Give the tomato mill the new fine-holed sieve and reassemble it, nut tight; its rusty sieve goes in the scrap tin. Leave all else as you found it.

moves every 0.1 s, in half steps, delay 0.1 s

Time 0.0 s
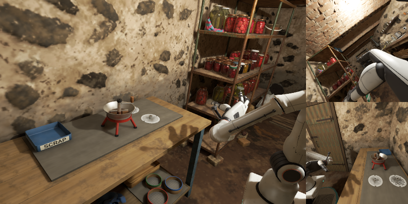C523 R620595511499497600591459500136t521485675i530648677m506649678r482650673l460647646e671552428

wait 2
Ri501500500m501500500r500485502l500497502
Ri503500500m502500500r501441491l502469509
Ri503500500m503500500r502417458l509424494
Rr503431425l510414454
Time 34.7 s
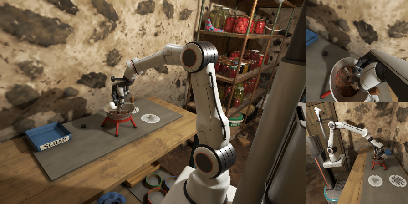C523 R459617516500600500443500582012t522550675i533582676m508584676r486557586l471557577e544522415

Rr500501496l500501497
Rr499501496l500501497
hold
R501490502t501523492r499502498l500501498
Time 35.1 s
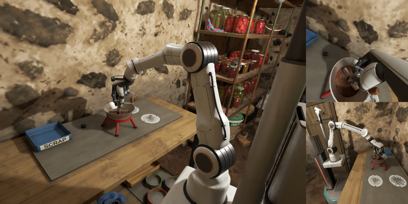C523 R459617516500600500443500582012t522550676i534582676m508584676r486558582l470558574e544522415

R501478502
R501454502
R501428502r500502498l500501499
R500408500
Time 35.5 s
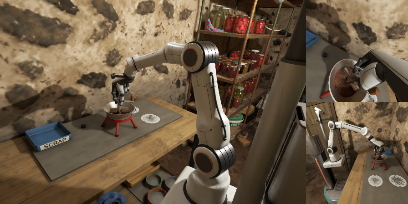C523 R459612516500600500443500582012t522550676i534582676m508584676r486559581l469559573e545521414

R499398498
R493400488500502500500
R488412473500504500500
R477432453500508500500
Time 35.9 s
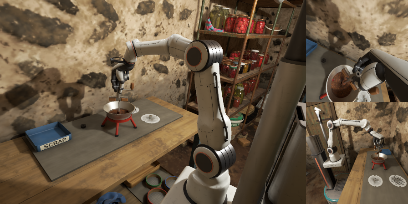C523 R458592514500600500444500583012t522551675i534583676m508585677r486561579l469560572e547520411

R468454436500510500500
R463478427500512500500
R460502421499512498500
R463526427499512498500
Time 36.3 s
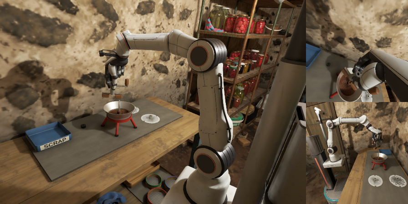C523 R450585500499600501451499587012t522551675i534583676m508585677r486561579l469560572e548518405

R469550437500514500500
R474568446498514501500
R476580451497512499500
R478590455497512499500
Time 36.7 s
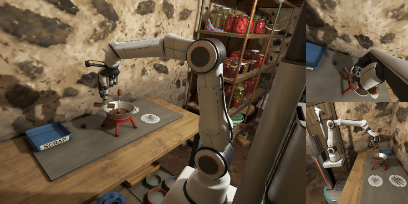C523 R442599486500600500461500592012t522551675i534583676m508585677r486561579l469560572e545518402

R479592457500514500500
R480590458500514500500
R480590458500514500500
R483588464500512500500
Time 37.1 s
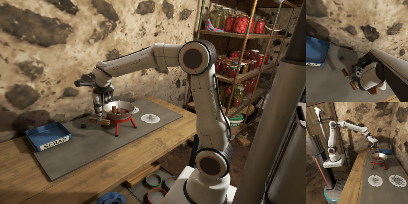C523 R438617478501600500470500595012t522551675i534583676m508585677r486561579l469560572e540520402

R485588467500510500500
R490580476500508500500
R496566484
R500548491
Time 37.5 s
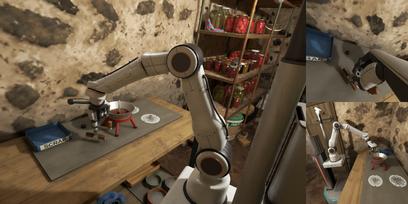C523 R435636472501600500477500597012t522551675i534583676m508585677r486561579l469560572e531523403

R501522497499500503500t501521492i498491497m500489495
R503508501
hold
hold
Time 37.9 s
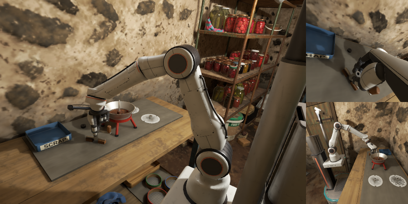C523 R434641471500600500477500597012t522551675i534583676m508584677r486561579l469560572e529524404

Rt501516495i498493498m500492497
R503500501t500505498i499498499m500497499
Rt500499500i500501500m500501500
Rt500499500m500501500
Rt500499500i500502500m500502500
Rt500499500i500503500m500503500
Rt500494500i500507500m500507500r500499502l500499502
Rt500490501i500510501m500508501r500496504
